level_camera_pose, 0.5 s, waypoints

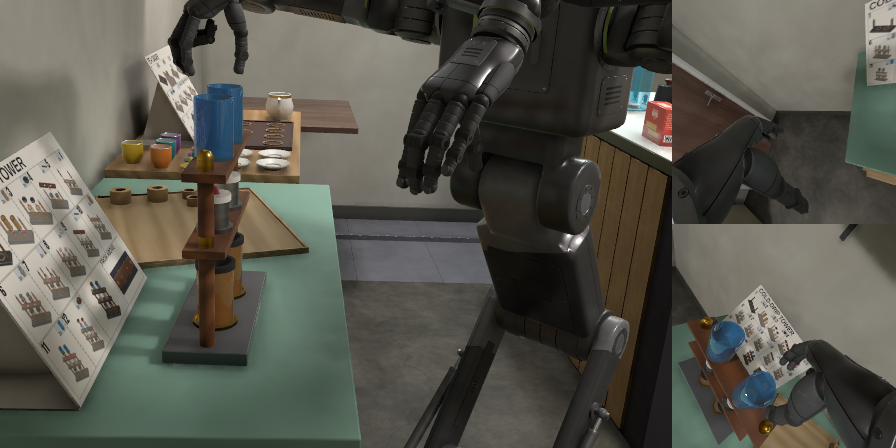R -181 134 1148, 0 100 1, -89 1 -46, 64, tips 15 7 125, 24 86 126, 6 86 125, -10 40 65, -21 40 58. L 121 184 752, 0 100 0, 69 0 72, 96, tips 15 12 123, 21 -106 124, 4 -106 125, -13 -107 122, -28 -104 102. Base. Camera 528, 1 31 95, 100 -4 0
R455534537500600501411501454064t500500500i500500500m500500500r500500500l500500500 L530546438500600500569500572096t500500500i500500500m500500500r500500500l500500500 B500500500

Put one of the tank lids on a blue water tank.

R441555578500600500409500459064r500500501l500499502
